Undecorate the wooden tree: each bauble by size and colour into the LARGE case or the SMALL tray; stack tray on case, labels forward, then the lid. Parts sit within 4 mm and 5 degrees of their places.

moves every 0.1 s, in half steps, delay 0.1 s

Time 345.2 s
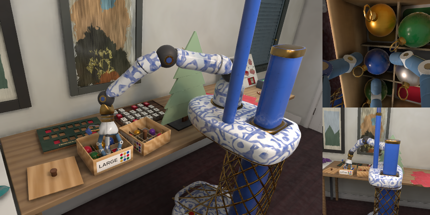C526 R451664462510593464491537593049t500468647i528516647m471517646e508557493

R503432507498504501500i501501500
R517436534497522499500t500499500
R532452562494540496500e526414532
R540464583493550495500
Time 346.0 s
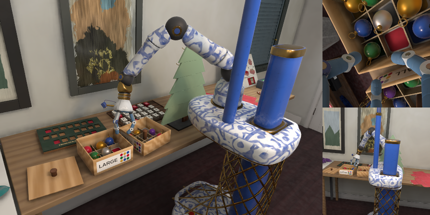C526 R462646485496590456539542582052t500466647i529517647m470517646e517530506

R544482601492548479500
R545482603493546477500
R545480603496544473500
R546480600497542470500
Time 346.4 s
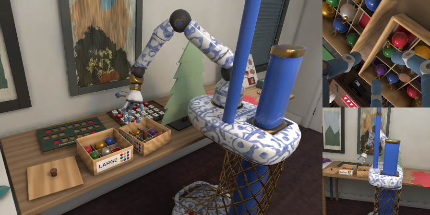C526 R471642507494588453571537560052t500466647i529517647m470517646e521523517

R547482602499540470500
R549484601501540466500
R549484601503538465500e498506514
R551484600507536463500
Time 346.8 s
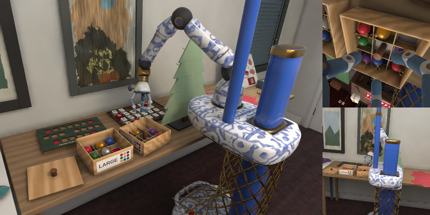C526 R481639528500589454592518535052t500466647i529517647m471517646e523521524

R554486598509534463500
R558488596510532462500
R560490596511530463500
R563494594515530462500
